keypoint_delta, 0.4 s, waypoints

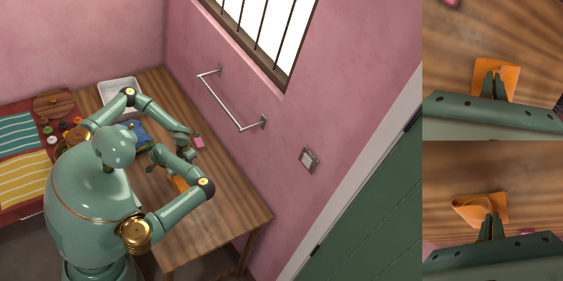R 13 1599 1097, 34 92 20, -60 5 80, 4. L 83 1601 1153, 26 96 -9, 57 -22 -79, 5. Base. Camera 1672, 9 77 63, 99 -12 0

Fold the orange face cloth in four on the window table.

R498508507499499501504499494 L501508504495501504500499496 B500500500
